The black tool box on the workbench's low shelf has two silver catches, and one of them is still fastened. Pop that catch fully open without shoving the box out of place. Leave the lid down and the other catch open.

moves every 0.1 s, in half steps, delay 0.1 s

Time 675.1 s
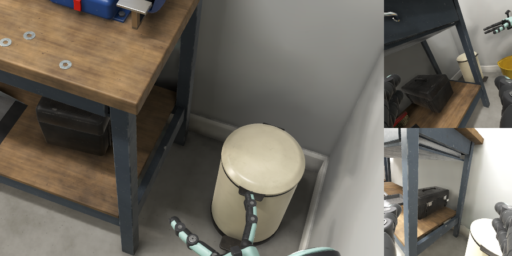C553 R533777395469507595595495531152t500408677i515590678m485590678e557684318 L360768419590513542536532412152t500592677i515409678m485409678e262680370

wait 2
L500504500
R500498500e498498500 L500508500e500508500
L500512500
Re498500498 L500514500e500514500
Re496500498 L500516500e500516500
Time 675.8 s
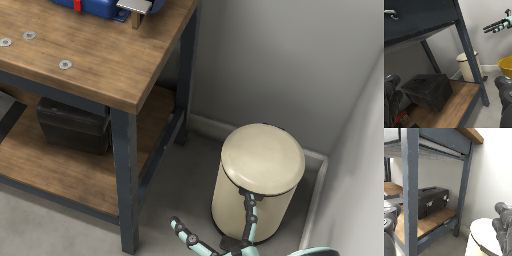C553 R533776395469507595595495531152t500408677i515590678m485590678e557684318 L360770419590513542536532412152t500592677i515409678m485409678e262682370

Re496500498 L500522500e500522500
Re494498497 L500524500e500524500
Re494500497 L500528500e500528500
Re492500497 L500530500e500532500
Re492500497 L500532500e500532500
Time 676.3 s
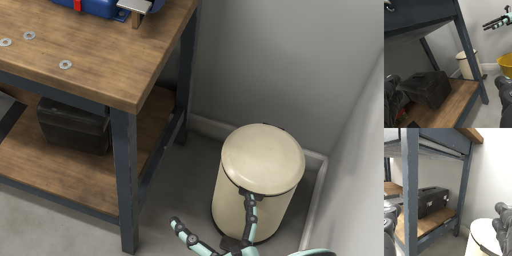C553 R533777395469507595595495531152t500408677i515590678m485590678e556684317 L360777419590513542536532412152t500592677i515409678m485409678e262688370

R500498500e491500495 L500536500e500536500
Re489500495 L500538500e500538500
Re489502495 L500540500e500540500
Re489502495 L500542500e500542500
Re487502494 L500544500e500544500
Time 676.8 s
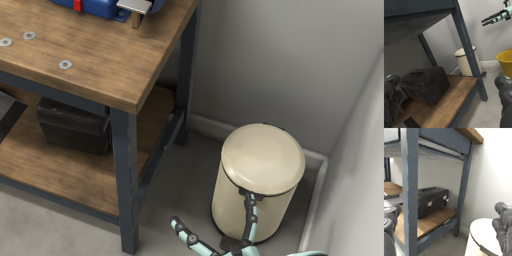C553 R533776395469507595595495531152t500408677i515590678m485590678e553683316 L360787419590513542536532412152t500592677i515409678m485409678e262697370

Re485502494 L500546500e500546500
Re485502492 L500546500e500546500
Re485502492 L500548500e500546500
Re483504492 L500548500e500548502
Re481504492 L500548500e500548500
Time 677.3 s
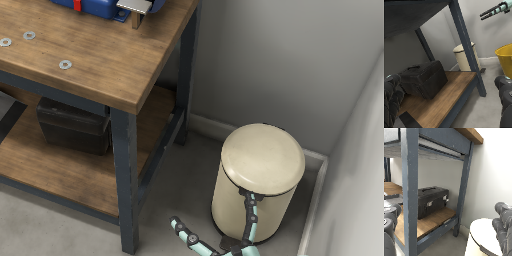C553 R533776395469507595595495531152t500408677i515590678m485590678e549684314 L360799419590513542536532412152t500592677i515409678m485409678e262710370

Re481504492 L500544500e500544500
Re481504492 L500540500e500540500
Re481506492 L500540500e500538500
Re479506490 L500540500e500540500
Re477506489 L500542500e500542500
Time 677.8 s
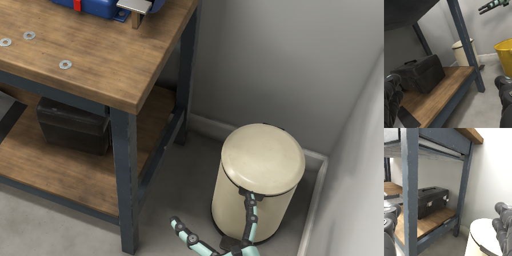C553 R533776395469507595595495531152t500408677i515590678m485590678e544685312 L360810419590513542536532412152t500592677i515409678m485409678e262721370

Re477508489 L500542500e500542500
Re477508489 L500542500e500540500
Re477508489 L500538500e500538500
Re477510489 L500536500e500536500
Re475510489 L500534500e502532500
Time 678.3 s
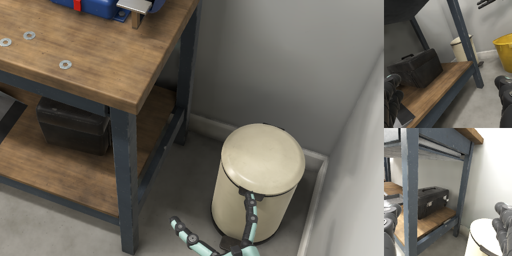C553 R533776395469507595595495532152t500408677i515590678m485590678e538686310 L360821419590513542536532412152t500592677i515409678m485409678e262732370

Re475512489 L500532500e502530498
R500500500e479510490 L500528500e500528498
Re485508490 L500524500e500524498
Re489508493 L500522500e500522500
R500502500e491508495 L500520500e500520500
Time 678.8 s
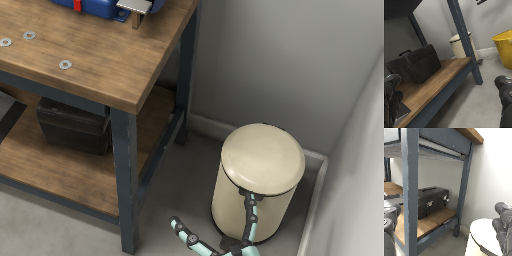C553 R533776395469507595595495532152t500408677i515590678m485590678e532688307 L360828419590513542536532412152t500592677i515409678m485409678e262740370

Re492506497 L500516500
L500510500
Re496504498 L500508500e500506500
hold
hold
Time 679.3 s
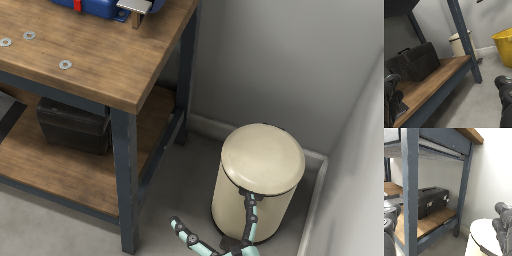C553 R533776395469507595595495532152t500408677i515590678m485590678e530689306 L360832419590513542536532412152t500592677i515409678m485409678e262743370

hold
hold
R497508522496498500500
R495516546492498497500
R492524570489496495500
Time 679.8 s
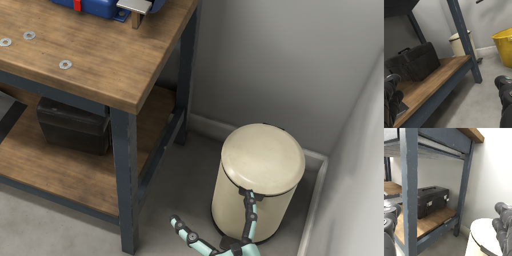C553 R533777397468509594594496533152t500408677i515590678m485590678e530690306 L360832419590513542536532412152t500592677i515409678m485409678e262744370

R491526581487494494500
R487530595485494494500
R484532601483494492500
R480534604483494492500
R478534604483494492500
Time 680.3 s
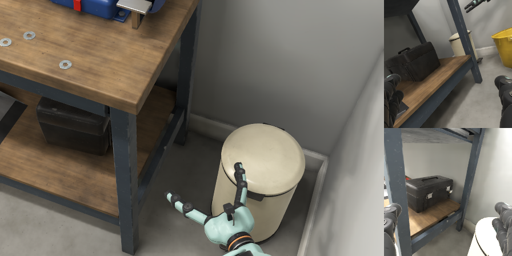C553 R529785421463522590592495539152t500408677i515590678m485590678e530693320 L360832419590513542536532412152t500592677i515409678m485409678e262744370

R476534604481494492500
R474534604481494492500
R472534603483494492500
R468534601483494492500
R466532601481494492500
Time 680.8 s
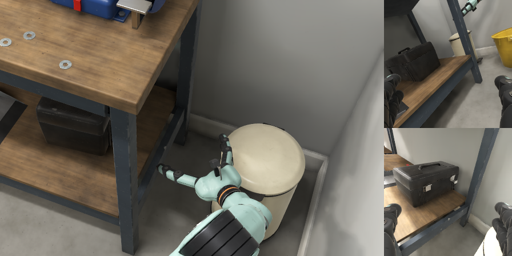C553 R522795448459538583589496546152t500408677i515590678m485590678e526699338 L360832419590513542536532412152t500592677i515409678m485409678e262744370

R462532600481494492500
R460532600483494490500
R459534598483494490500
R455534597483494492500
R451534595483496492500
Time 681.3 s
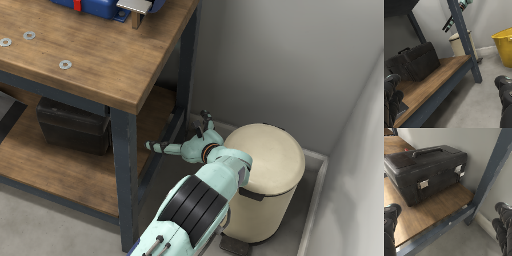C553 R512804473456553572585498553152t500408677i515590678m485590678e516707359 L360832419590513542536532412152t500592677i515409678m485409678e262744370

R449532593485496492500
R448530589485494492500
R451530579491496495500
R454526567
R466520550500502498500
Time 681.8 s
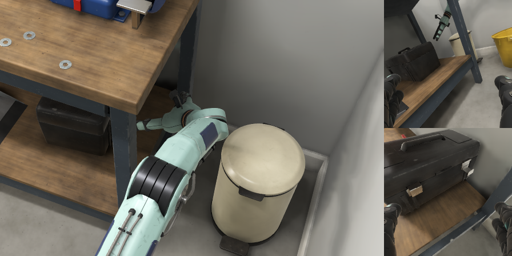C553 R499812496456564563582501557152t500408677i515590678m485590678e501723379 L360832419590513542536532412152t500592677i515409678m485409678e262744370

R474514535
R486506518
hold
hold
R502500500
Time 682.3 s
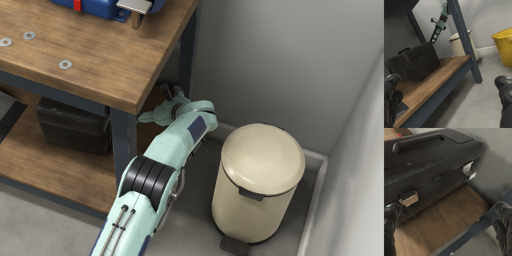C553 R494815502457564563583500556152t500408677i515590678m485590678e496730384 L360832419590513542536532412152t500592677i515409678m485409678e262744370

hold
hold
R492500517
R484500534
R475504539500498500500
R476506537
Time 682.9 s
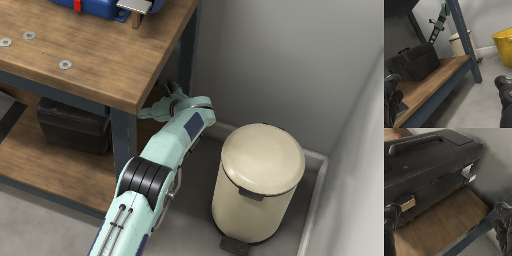C553 R492815506456564563582500557152t500408677i515590678m485590678e494733386 L360832419590513542536532412152t500592677i515409678m485409678e262744370

R480510530500500500500
R486510520
R495510509
R500514504
R506516501
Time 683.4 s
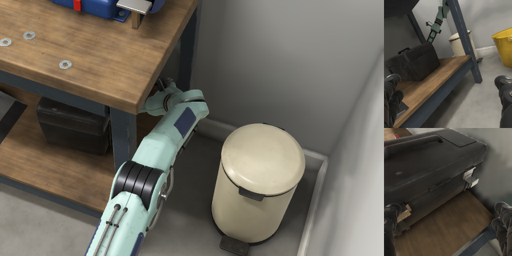C553 R489818512456564563582500557152t500408677i515590678m485590678e491743390 L360832419590513542536532412152t500592677i515409678m485409678e262744370

R506518499
R511520495
R515526494
R517530494
R519534494t500503501
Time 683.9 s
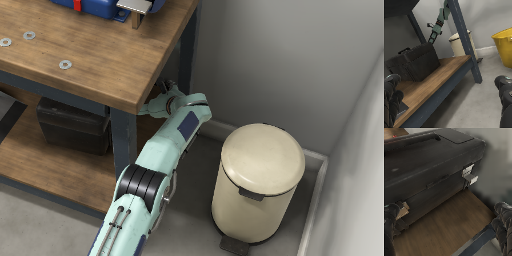C553 R490820512455563563583503556152t500405675i515590678m485590678e492746390 L360832419590513542536532412152t500592677i515409678m485409678e262744370

R521538494t500505502 L500500500
R521542492
R512538497t500507503
R504524502
R504522502 L500500500
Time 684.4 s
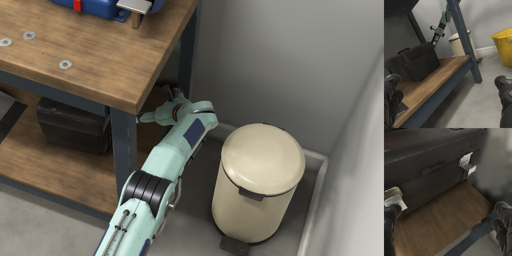C553 R495827510455564562582502557152t500409677i515590678m485590678e495751389 L360832419590513541536532412152t500592677i515409678m485409678e262744370

R498522504 L500500500
R498520504
R500520500t500499500
R504520498
R506514501t500498500
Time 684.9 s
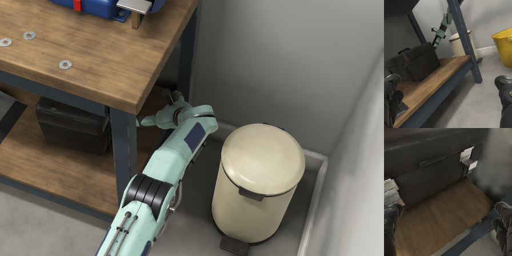C553 R495831510455564562582501558152t500411678i515590678m485590678e496755389 L360832419590513542536532412152t500592677i515409678m485409678e262744370

R508502501t500498499
Rt500498499
R502498500
L500500500
hold
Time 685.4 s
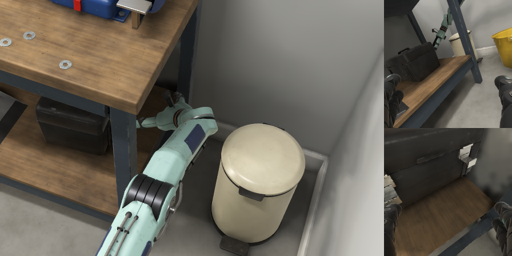C553 R496832510456564563582500557152t500408677i515590678m485590678e496755389 L360832419590513542536532412152t500592677i515409678m485409678e262744370

hold
hold
R502500500
hold
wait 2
R511492495
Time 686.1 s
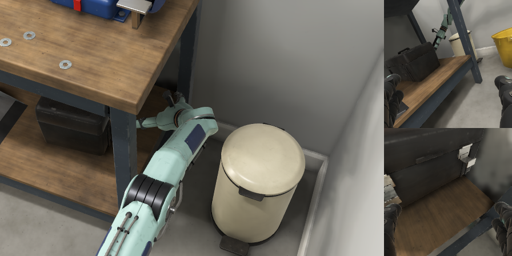C553 R496832510456564563582500557152t500408677i515590678m485590678e496755389 L360832419590513542536532412152t500592677i515409678m485409678e262744370

R521482490
R532468486e507470493
R534458482
R539444476
R542438471
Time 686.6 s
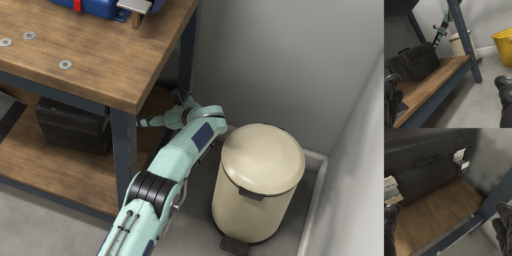C553 R503825507456564563582500557152t500408677i515590678m485590678e498750388 L360832419590513542536532412152t500592677i515409678m485409678e262744370

R538438468
R534442470
R527452475
R518464480
R509480489
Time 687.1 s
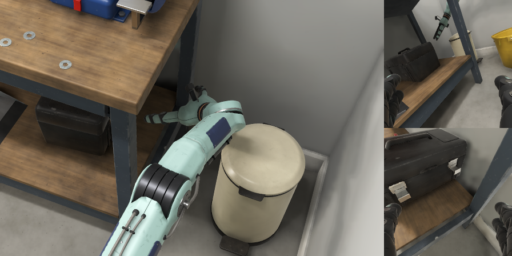C553 R512810500456564563582500557152t500408677i515590678m485590678e503735383 L360832419590513542536532412152t500592677i515409678m485409678e262744370

hold
R500500500
hold
hold
hold
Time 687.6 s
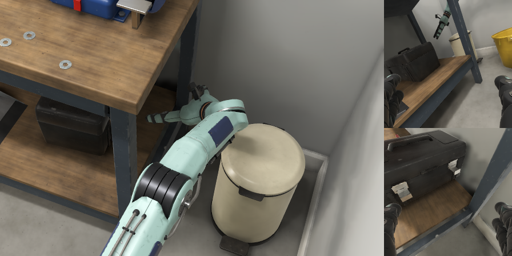C553 R512809499456564563582500557152t500408677i515590678m485590678e503732382 L360832419590513542536532412152t500592677i515409678m485409678e262744370

hold
hold
hold
hold
hold
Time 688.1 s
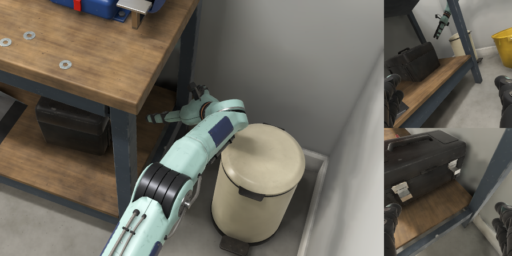C553 R512809499456564563582500557152t500408677i515590678m485590678e503732382 L360832419590513542536532412152t500592677i515409678m485409678e262744370

done
